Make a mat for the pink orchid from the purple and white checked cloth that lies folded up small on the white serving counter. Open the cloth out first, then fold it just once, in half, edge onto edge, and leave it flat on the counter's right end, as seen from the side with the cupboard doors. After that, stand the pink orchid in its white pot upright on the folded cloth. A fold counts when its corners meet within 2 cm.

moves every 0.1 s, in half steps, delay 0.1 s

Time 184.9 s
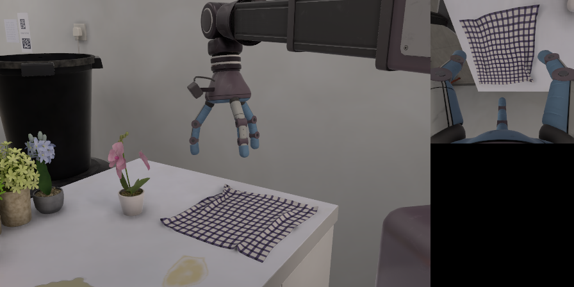C516 R507562449502598479463520591142t500420647i571541647m429541647e516502441

R495496413492466528500t500497499
R496494411492466528500t500498499
R496492417492468528500
R498494442494478519500
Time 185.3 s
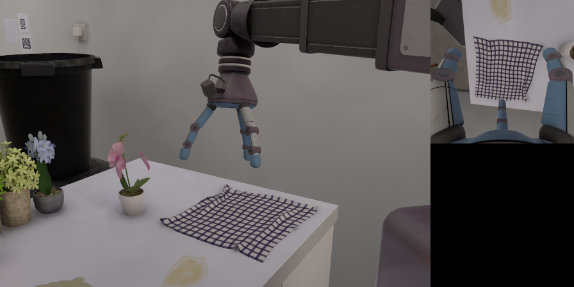C516 R506561435491596475444516581142t500418646i571541647m429541647e522502428

hold
hold
hold
hold
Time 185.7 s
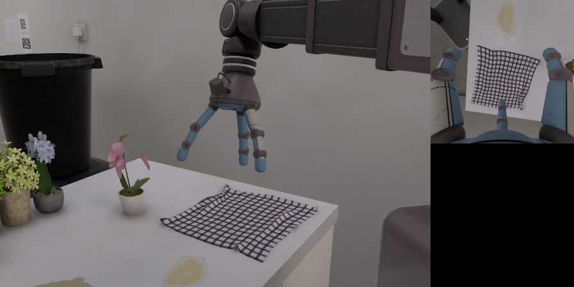C516 R505560432488596473440515579142t500418646i571541647m429541647e524502426

hold
R509506482509506495500t500506500i495497500m505497500
R519512462520514489500t500512500i490494500m510494500
R526514445527518487500t500512500i490495499m509495499
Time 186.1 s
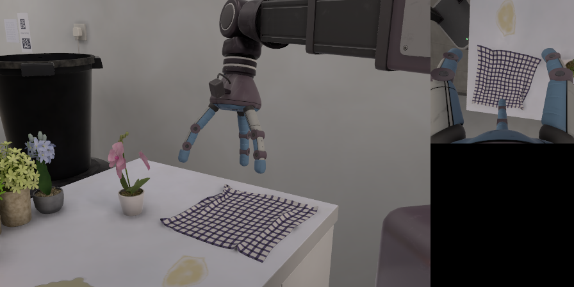C516 R507561429490597478443513581136t500424647i566538647m434538648e524502420

R529510442529518486500t500510500i491495499m508495499
R528508444527518485500t500506500i491495500m509495500
R526504450525518486500t500505500i490494500m510494500
R516502465518512490500t500505500i489494500m510494500
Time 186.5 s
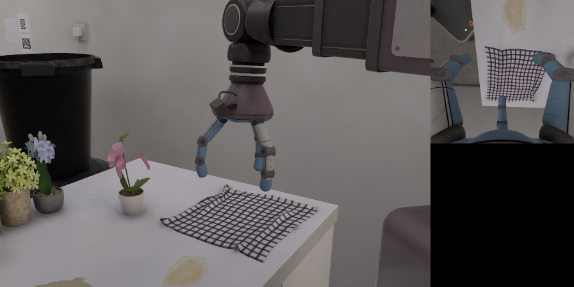C516 R512563420498600496454503588111t500435647i554531647m445531647e526502401

R509500482t500506500i490494500m510495500
Rt500507500i490494500m510494500
Rt500508500i490494500m510494500
Rt500508500i490494500m510494500
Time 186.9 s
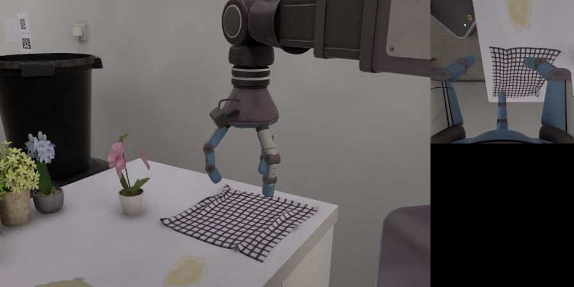C516 R513563418500600500456500590087t500443647i542524647m457524647e526502396

R500500500t500509500i490494500m510494500
R500504500t500509500i490494500m511494500
R500516500t500510500i490494500m511494500e500516500
R500532500t500512500i495497500m505497500e500532500
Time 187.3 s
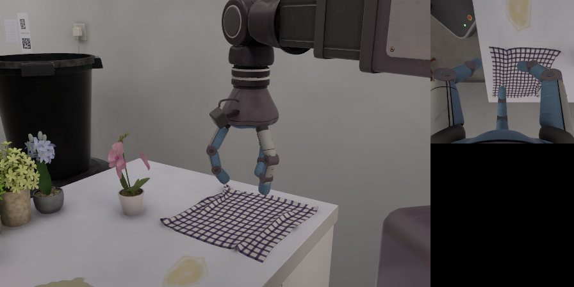C516 R513564418500600500456500590061t500454647i530517647m470517647e526502396

R500550500t500512500i496498500m504498500e500544500
R500562500t500512500m502499500e500552500
R500568500t500505498i491495497m509495497e500554500
R500566500t500511496i483490493m517490493e500554500
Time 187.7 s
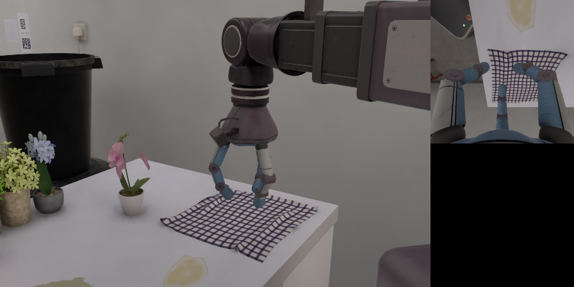C516 R513573418500600500455500590045t500468647i525515646m475515646e526511396

R500566500t500503499i498499499m502499499e500554500
R500566500t500500501i506504502m494504502e500554500
R500566500t500497502i510506504e500554500
R500560500e500554500
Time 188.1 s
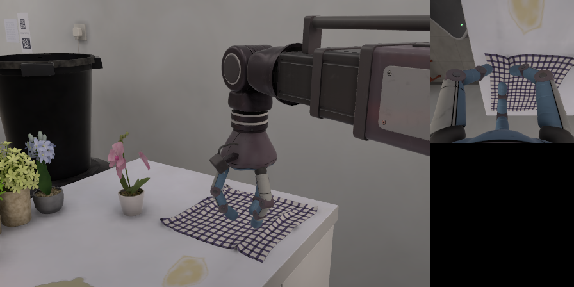C516 R513584418500600500455500590042t500470646i525514646m475515646e526521396

R500546500m498501501e500546500
hold
hold
hold
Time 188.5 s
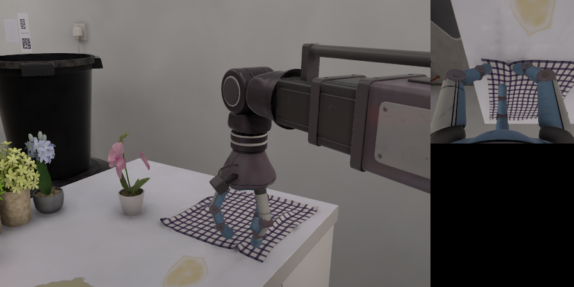C516 R513589418500600500455500590044t500470646i526515647m474515647e526527396

hold
hold
R501502502
R501512502e500512500
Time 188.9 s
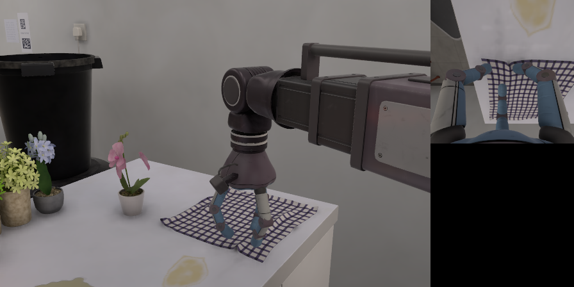C516 R513589418500600500455500590044t500470646i526515647m474515647e526527396

R500524500e500524500
R500534500e499534498
R500530500e499530498
hold
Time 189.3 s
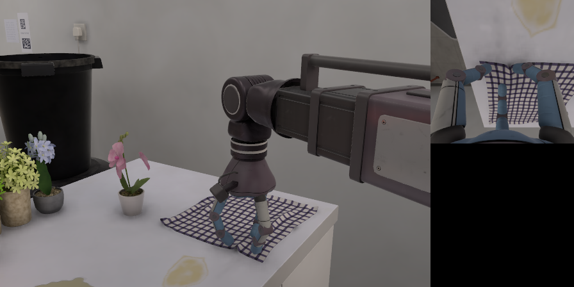C516 R513593418500600500455500590044t500470646i526515647m474515647e526532397

hold
hold
hold
R501500502t500503500i497498500m503498500
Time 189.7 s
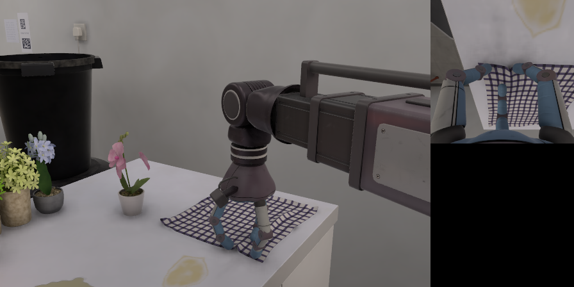C516 R513594418500600500455500590044t500470646i526515646m474515646e526533397

R503500503t500504500i496498500m504498500
R504500505
R504500507t500504500i496498500m504498500
R504500507t500504500i496498500m504497500
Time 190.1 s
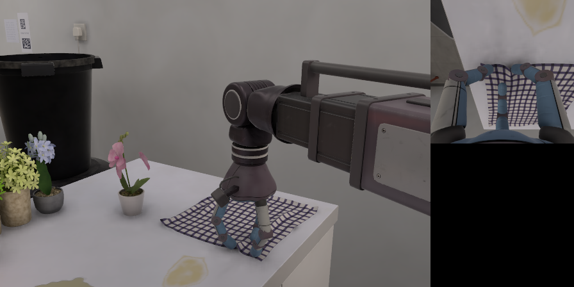C516 R514594419500600500456500590036t500474646i523513646m478513646e527533397

R504500507498500501500t500504500
R504500507t500504500i496498500m503498500
R504500507t500504500i496498500m503498500
R504500507t500504500m503498500
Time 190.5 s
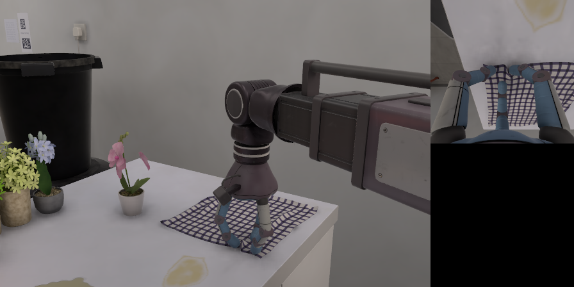C516 R514594420499600499456500590027t500479646i519511646m482511646e528533399

R504500507t500504500i496498500m503498500
R504500507t500504500i496498500m503498500
R506500506498500501500t500504500i496498500m503498500
R506500506t500504500i496498500m503498500
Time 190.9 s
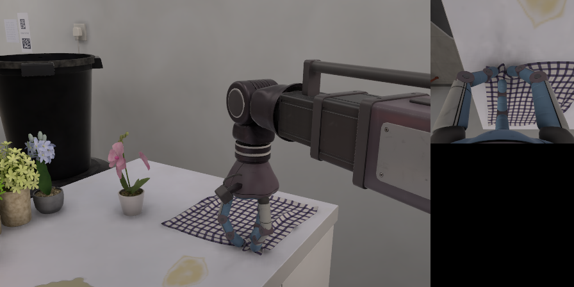C516 R515594421499600499455501590018t500484646i515509646m485508646e528533400

R506500506t500504500i496498500m503498500
R504500507t500504500i496498500m503498500
R504500507t500504500i496498500m503498500
Rt500504500i496498500m503498500
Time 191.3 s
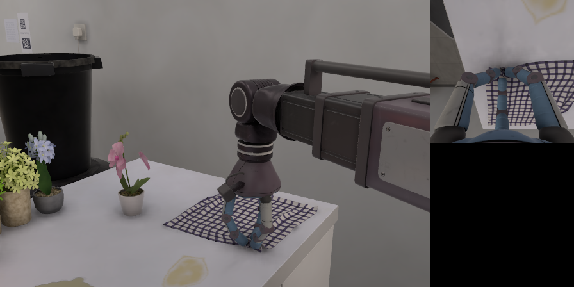C516 R516594422499600498456501590009t500489646i512506647m489506646e529533401

Rt500504500i495498500m503498500
R501500502500500500500t500505500i495498500m503498500
Rt500505500i499500499m504498500
Rt500504500m504498500
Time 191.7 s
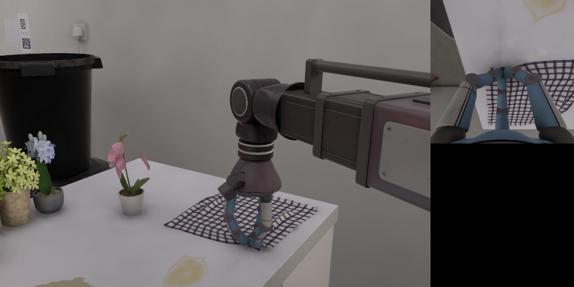C516 R516594422498600498456501590005t500492647i511506647m491505647e529532401

Rt500500499m505497500
Rt500503498i495497498m503498498
Rt500508496i489494495m509495495
Rt500513493i483491490m514492490
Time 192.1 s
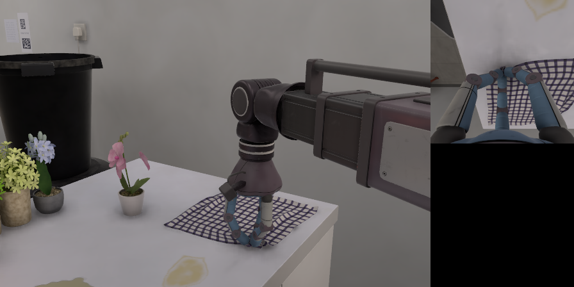C516 R516594422499600498456501590002t500494646i511506647m494504646e529533401

R500500500t500514492i482490489m515491489
hold
Rt500513493
hold
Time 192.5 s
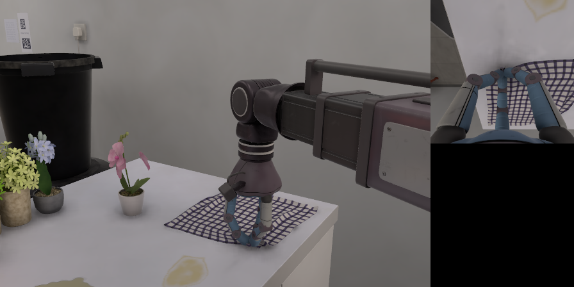C516 R516594422498600498456501590000t500495646i510506646m494504646e529533401

hold
R501498502
R501488502e501488502
R500476500e501476502
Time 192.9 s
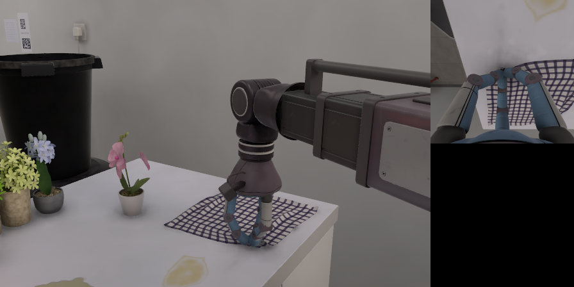C516 R516594422499600498456501590000t500495646i510506646m494504646e529532402

R500470500e500470500
R500478500e500478500
R500490500
hold
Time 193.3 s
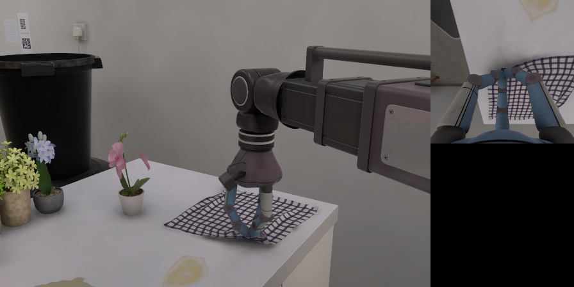C516 R516590422499600498456501590000t500495646i510506646m494504646e529528401

hold
hold
R504498507489500510500
R509494514480500521500
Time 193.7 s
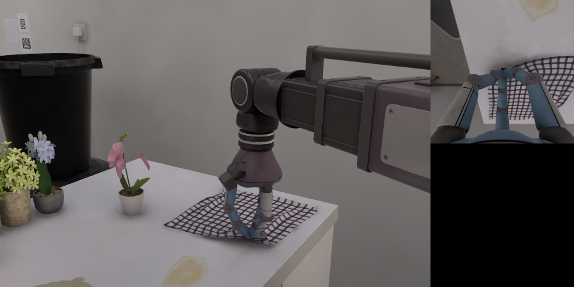C516 R516590422497600497456502590000t500495646i510506646m494504646e530528402

R513488519471500528500
R515484520470500529500
R514478518470500529500
R515474520470500529500
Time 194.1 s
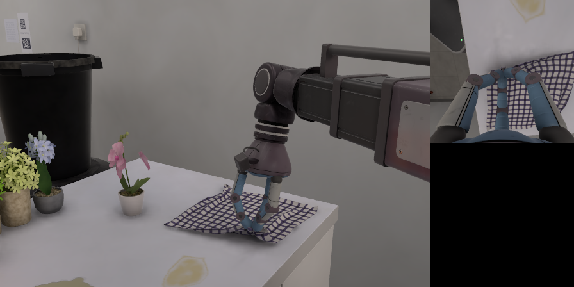C516 R518587425480596479455510589000t500495646i510506646m494504646e540528415

R523470532471500528500
R531468544475500525500
R539466555476500523500
R540466556477500520500
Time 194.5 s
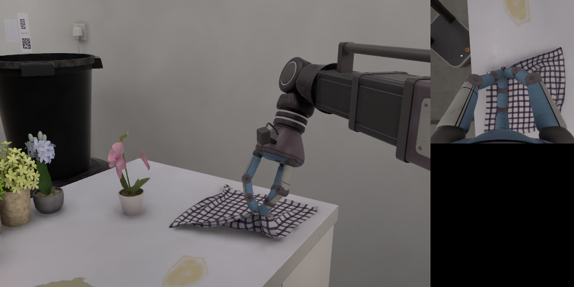C516 R524580433463585462452518586000t500495646i510506646m494504646e551528430

R542478556485500513500
R542492556
R542504556502500499500
R539508555504500494500
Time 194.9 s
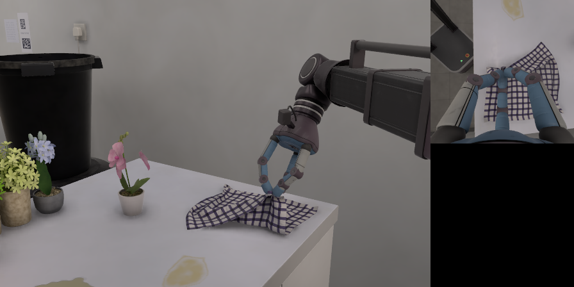C516 R531579443460582459451519585000t500495646i510506646m494504646e559528443

R536518551513500487500
R532526546519500481500
R531532543524500477500
R530530539522500478500
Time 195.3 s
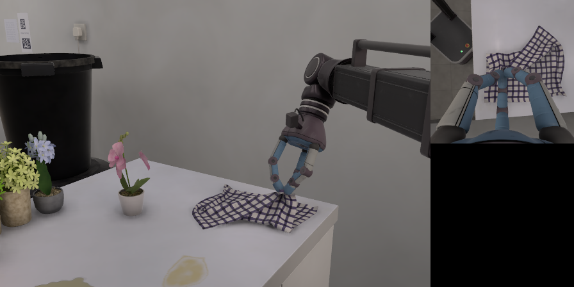C516 R536583451468589467453516587000t500495646i510506646m494504646e560528446

R520520529516500484500
hold
hold
hold
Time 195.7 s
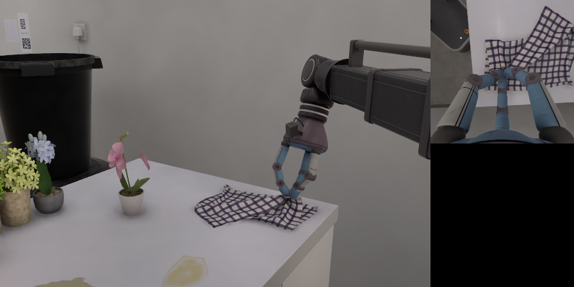C516 R539585454474593473454513588000t500495646i510506646m494504646e559528447

hold
hold
hold
hold
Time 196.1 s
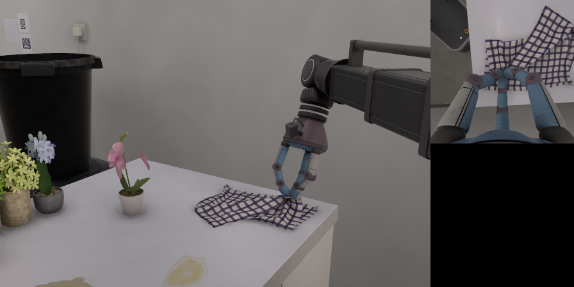C516 R539585454474593473454513588000t500495646i510506646m494504646e559528446

hold
R502504499
R502514499e501514497
R500526500e501526497
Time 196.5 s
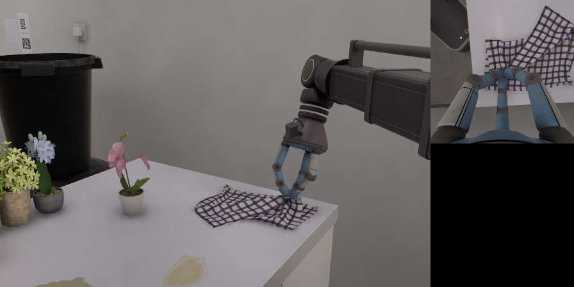C516 R539586454474593473454513588000t500495646i510506646m494504646e559529446

R500530500e500530500
R500522500e500522500
R500510500
hold
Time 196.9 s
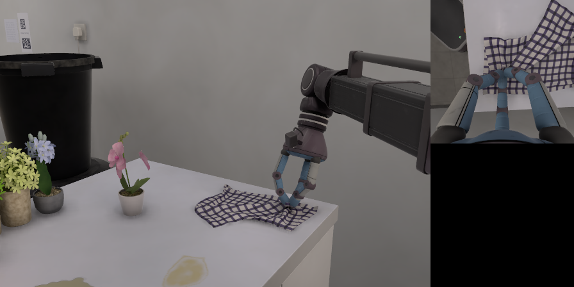C516 R539590454474593473454513588000t500495646i510506646m494504646e559533446

hold
R504500505
R509500510
hold
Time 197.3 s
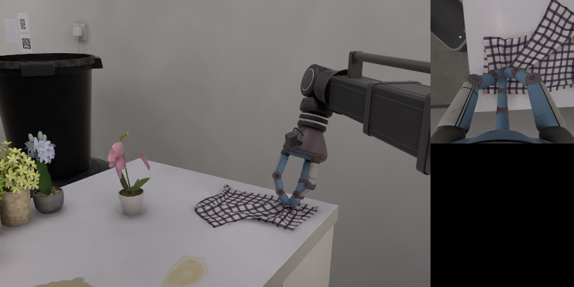C516 R540590455474593473454513588000t500495646i510506646m494504646e560533447

hold
hold
R500500500
hold
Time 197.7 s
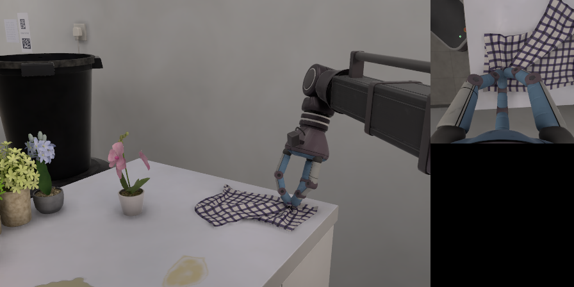C516 R540590455474593473454513588000t500495646i510506646m494504646e560533447

hold
hold
hold
hold
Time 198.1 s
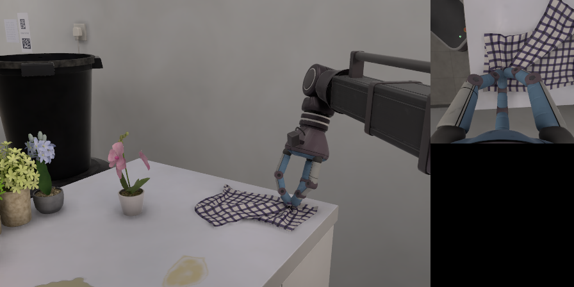C516 R540590456474593473454513588000t500495646i510506646m494504646e560533448

hold
Rt500509494i486492491m511493492
Rt500496498i497498496m499500497
Rt500481500i511506499m485508500
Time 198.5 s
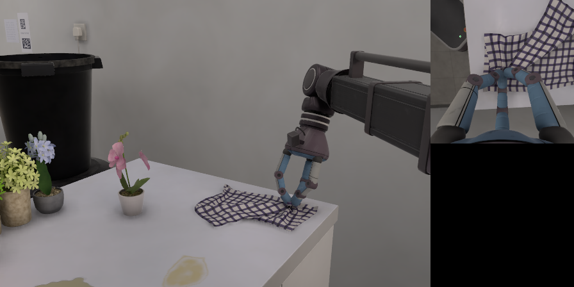C516 R540590456474593473454513588001t500494646i510505646m494503645e560533448

Rt500479501i516510501m480511502
Rt500480501i516510502m482511502
Ri509505501m490506501
Rt500496500
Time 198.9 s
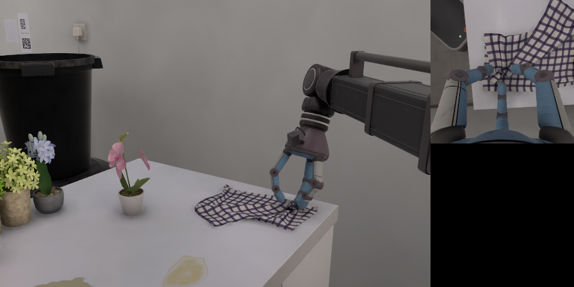C516 R540590456474593473454513588043t500471646i525515646m475514646e560533448

hold
hold
hold
hold
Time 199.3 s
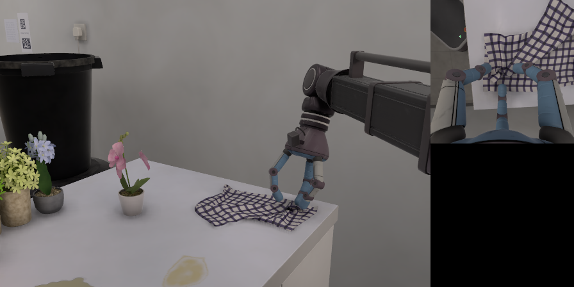C516 R540590456474593473454513588045t500470646i526515646m474515646e560533448

hold
R500490500e500490500
R500474500e500474500
R500454500e503458501
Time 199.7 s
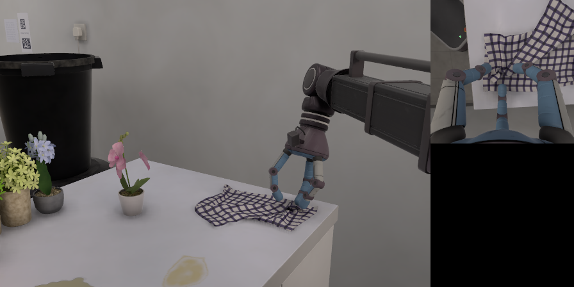C516 R540587456474593473454513588045t500470646i526515646m474515646e560531448

R500442500e503448503
R500436500e503446503
R500440500e503446501
R500450500e499450498
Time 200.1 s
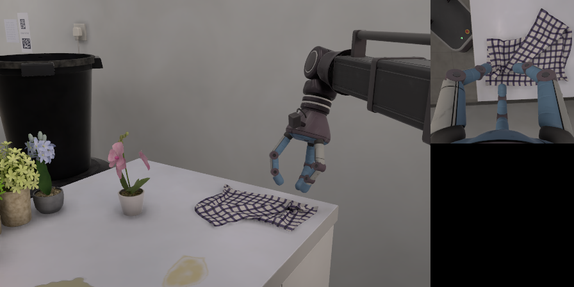C516 R540578456474592472454513588045t500470646i526515646m474515646e561522448

R500468500e499468496
hold
hold
hold
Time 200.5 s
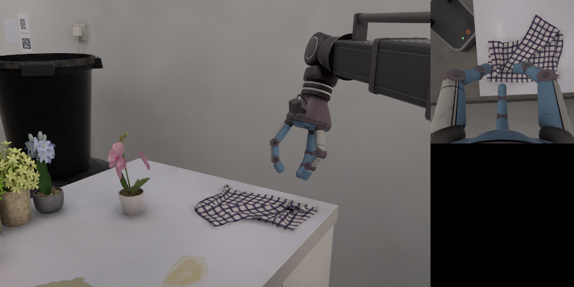C516 R540574456474593473454513588045t500470646i526515646m474515646e560517448

hold
R470506487508488498500
R441510473515474493500
R418514462518462490500
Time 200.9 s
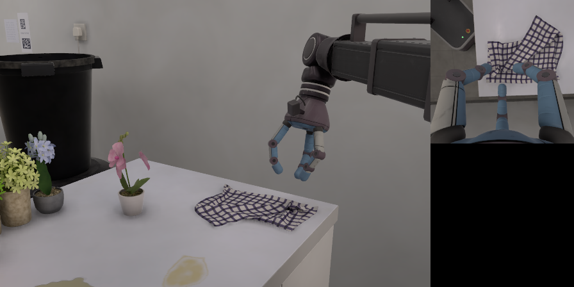C516 R536575454477594475449510585045t500470646i526515646m474515646e555517445

R415512460520460489500
R418512462520462489500
R418510462520462489500
R417508460520462489500
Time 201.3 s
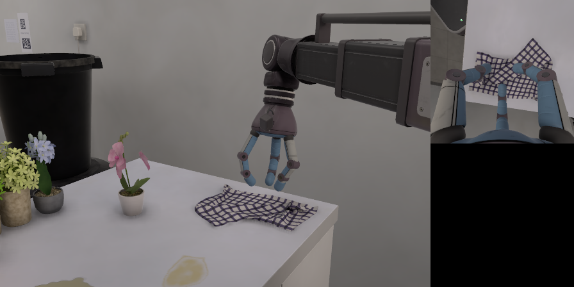C516 R520578446491598484428505569045t500470646i526515646m474515646e536517434

R415508460518462492500
R417506460518462492500
R422504462518464492500
R445502474513474494500
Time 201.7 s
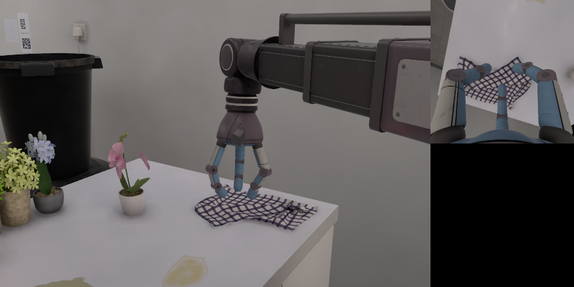C516 R507579440498600493415502553045t500470646i526515646m474515646e520518423

hold
hold
hold
hold
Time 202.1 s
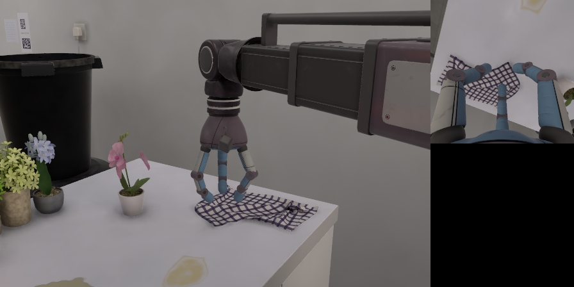C516 R503579439500600495412502548045t500470646i526515646m474515646e516518420

hold
R501498508502488499500
R501500515502474499500
R502500520503464501500
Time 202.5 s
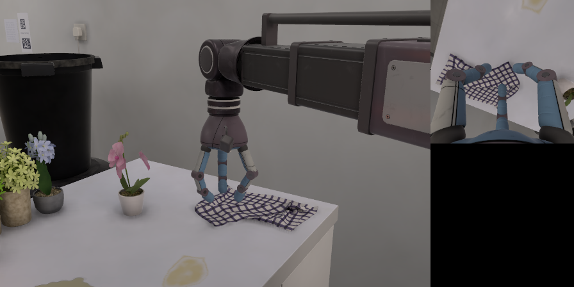C516 R503579440500600496409502542045t500470646i526515646m474515646e516517421

R502500520503462501500
R502500520504462501500
R501500521504462501500
R501500521504462501500
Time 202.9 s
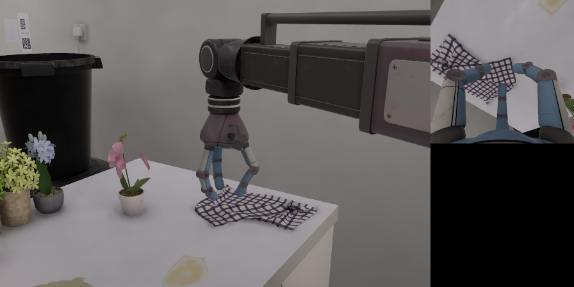C516 R504579443500600498402501520045t500470646i526515646m474515646e516518423

R502500520503464501500
R502500512502476499500
R500500506
R498500501500498500500
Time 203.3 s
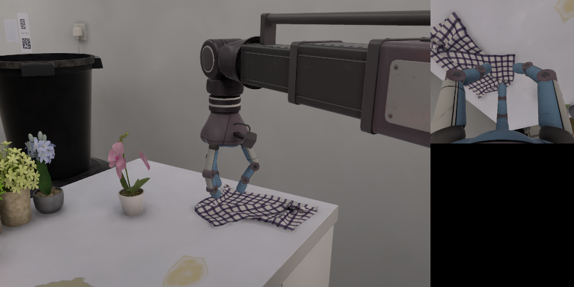C516 R504579446501600499400501503045t500470646i526515646m474515646e516518425

hold
hold
hold
R500510500e500510500
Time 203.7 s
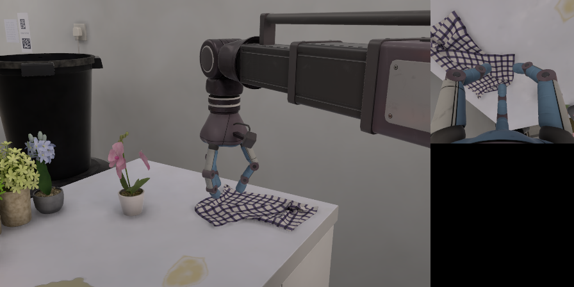C516 R504579446500600499400500503045t500470646i526515646m474515646e516518425

R500526500e500526500
R500544500e500542500
R500552500e500552500
R500550500e500550500
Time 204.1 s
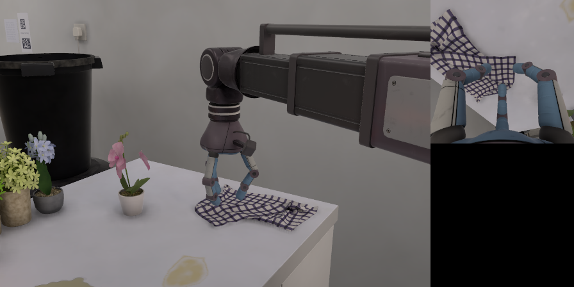C516 R504587446500600499400500503045t500470646i526515646m474515646e516524425

R500534500e500534500
hold
hold
hold
